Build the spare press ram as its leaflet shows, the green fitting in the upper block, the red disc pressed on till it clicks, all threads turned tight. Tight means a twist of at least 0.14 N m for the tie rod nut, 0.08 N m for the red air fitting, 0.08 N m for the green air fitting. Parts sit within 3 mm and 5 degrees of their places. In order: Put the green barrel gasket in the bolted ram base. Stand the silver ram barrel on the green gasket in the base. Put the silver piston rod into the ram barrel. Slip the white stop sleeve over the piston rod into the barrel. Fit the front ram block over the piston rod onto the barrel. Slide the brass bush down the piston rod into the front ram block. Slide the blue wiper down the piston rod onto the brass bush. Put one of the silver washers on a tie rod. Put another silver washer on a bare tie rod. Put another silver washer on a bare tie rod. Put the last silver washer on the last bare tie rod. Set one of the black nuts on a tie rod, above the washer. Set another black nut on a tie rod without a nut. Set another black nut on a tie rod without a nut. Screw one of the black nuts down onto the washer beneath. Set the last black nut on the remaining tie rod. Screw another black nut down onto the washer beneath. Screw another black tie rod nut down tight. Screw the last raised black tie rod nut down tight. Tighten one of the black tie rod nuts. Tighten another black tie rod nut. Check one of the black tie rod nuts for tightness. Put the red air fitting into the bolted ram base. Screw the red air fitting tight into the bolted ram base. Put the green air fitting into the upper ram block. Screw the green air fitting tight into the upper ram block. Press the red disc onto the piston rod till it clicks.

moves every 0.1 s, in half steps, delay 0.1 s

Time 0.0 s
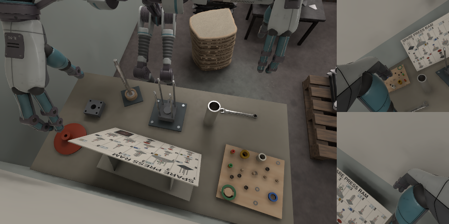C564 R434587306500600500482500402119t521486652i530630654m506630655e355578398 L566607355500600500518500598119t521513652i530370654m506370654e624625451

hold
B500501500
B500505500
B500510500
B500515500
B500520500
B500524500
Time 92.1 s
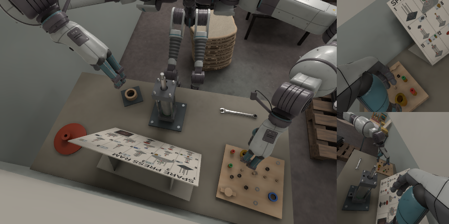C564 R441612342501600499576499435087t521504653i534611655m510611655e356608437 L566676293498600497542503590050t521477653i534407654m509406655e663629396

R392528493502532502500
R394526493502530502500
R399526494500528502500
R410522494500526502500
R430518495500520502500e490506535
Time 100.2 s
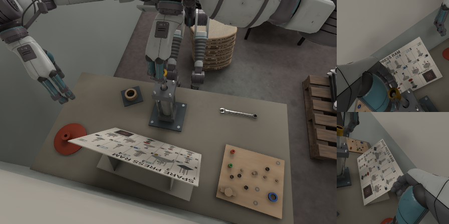C564 R402622340499600500546500411087t521504653i534611655m510611655e348613457 L486615345500600498524502597026t521465653i534420654m509419654e605589360

L500506500
hold
hold
L500500500
hold
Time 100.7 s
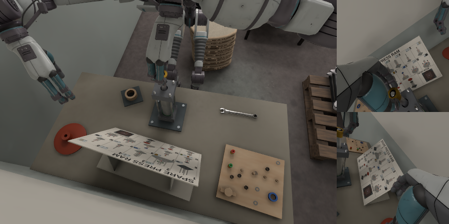C564 R402622340500600500546500411087t521504653i534611655m510611655e348613457 L486617345500600498524502597026t521465653i534420654m509419654e605590360

L500508500
L500518502500500502500
L502534502
L502546500
L500548500
L498538500
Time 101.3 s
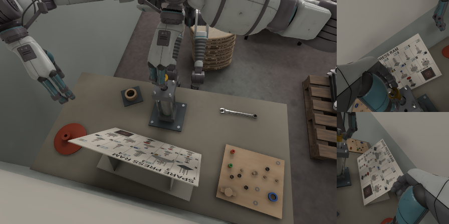C564 R402622340500600500546500411087t521504653i534611655m510611655e348613457 L487623345499600498524502597026t521465653i534420654m509418654e606594359

L498522500e500504500
L500508500
hold
hold
L500500500
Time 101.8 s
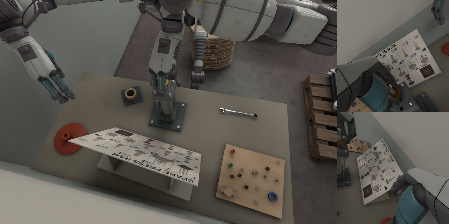C564 R402622340499600500546500411087t521504653i534611655m510611655e348614457 L487629345499600498524502597026t521465653i534420654m509419654e607596359

L500504500
L500508500500500498500
L500510500
L500510500
L500510500
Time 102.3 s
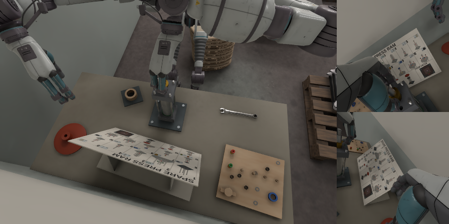C564 R402622340499600500546500411087t521504653i534611655m510611655e348614457 L487630345500600498524502597026t521465653i534420654m509419654e606596359

L500510500
L500510500
L500510500
L500508500
L500508500
